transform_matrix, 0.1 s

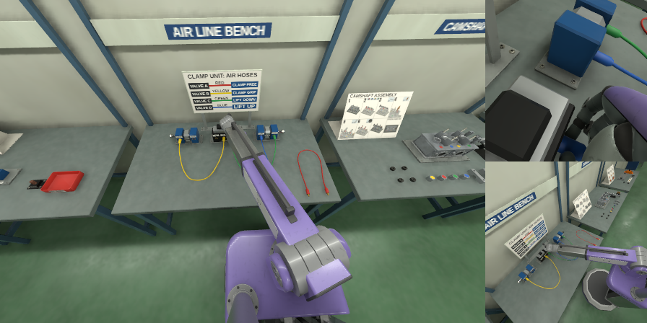R 768 163 40, 28 25 -93, -1 -96 -27, 0, tips 15 36 103, 19 63 106, 7 33 70, -8 28 65, -17 31 57. Base. Camera 28 169 855, 57 -3 -82, -5 -100 0
matrix: 0.960 -0.009 0.279 0.768 -0.083 -0.963 0.255 0.163 0.267 -0.268 -0.926 0.040; gripper: 0.000; thumb: 0.015 0.036 0.103; index: 0.019 0.063 0.106; middle: 0.007 0.033 0.070; ring: -0.008 0.028 0.065; little: -0.017 0.031 0.057
base: 0.000 0.000 0.000

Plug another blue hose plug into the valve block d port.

matrix: 0.960 -0.011 0.281 0.768 -0.085 -0.964 0.253 0.161 0.268 -0.267 -0.926 0.040; thumb: 0.016 0.032 0.103; index: 0.018 0.065 0.105; ring: -0.008 0.028 0.064
